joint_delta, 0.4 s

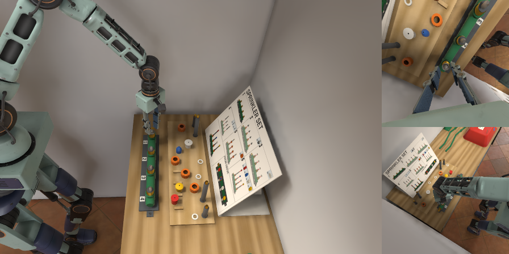R joints -53 40 -36 108 34 43 42, 459 202 107, 0 0 -100, -70 -72 0, 33. Torso joints 412. Base. Camera 507 -563 912, 10 69 -72, 100 -6 8

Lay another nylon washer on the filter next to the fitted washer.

R603529534401460551352500 B500500500
